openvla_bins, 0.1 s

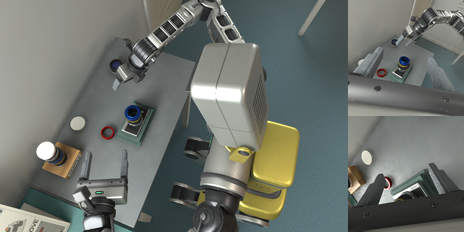R -182 -125 1006, -44 37 82, 67 -47 57, 81. L -173 104 694, -5 -79 61, 100 -5 1, 81. Base. Camera 1737, -1 -38 -92

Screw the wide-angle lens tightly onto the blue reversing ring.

127 124 131 132 121 123 188 128 123 130 125 130 124 188 128 128 128
